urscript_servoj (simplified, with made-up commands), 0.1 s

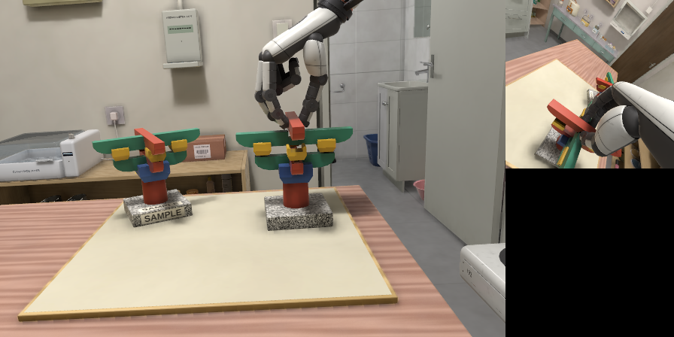R joints 10 -17 107 -9 62 -29, 538 -37 207, 1 0 -100, 100 1 1, 14, tips 22 48 176, 34 84 177, 9 84 178, -14 60 79, -31 59 72. Torso joints 383. Base. Camera 611 768 324, 1 -97 -25, -100 1 -6
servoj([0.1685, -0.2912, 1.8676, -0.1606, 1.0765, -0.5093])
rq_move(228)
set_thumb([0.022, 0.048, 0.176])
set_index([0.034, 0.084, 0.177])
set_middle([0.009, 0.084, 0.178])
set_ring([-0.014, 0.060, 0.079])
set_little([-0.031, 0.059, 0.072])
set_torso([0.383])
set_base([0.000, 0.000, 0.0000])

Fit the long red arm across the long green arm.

servoj([0.1670, -0.2905, 1.8732, -0.1585, 1.0690, -0.5058])
rq_move(254)
set_thumb([0.023, 0.066, 0.171])
set_index([0.033, 0.078, 0.175])
set_middle([0.008, 0.074, 0.174])
set_ring([-0.014, 0.061, 0.079])
set_little([-0.030, 0.059, 0.072])
